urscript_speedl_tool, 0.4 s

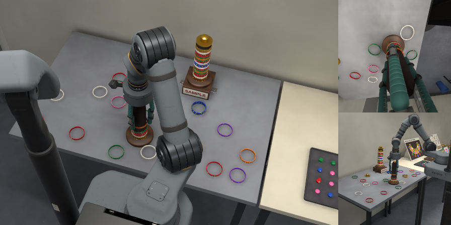R -71 1282 901, -1 100 0, 40 0 -92, 58. Base. Camera 1388, 2 81 59, 100 -3 0

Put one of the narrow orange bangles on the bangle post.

speedl(in_tool([-0.001, 0.000, 0.030, -0.01, 0.01, 0.00]), a=5)
rq_move(103)
set_base([0.000, 0.000, 0.000])
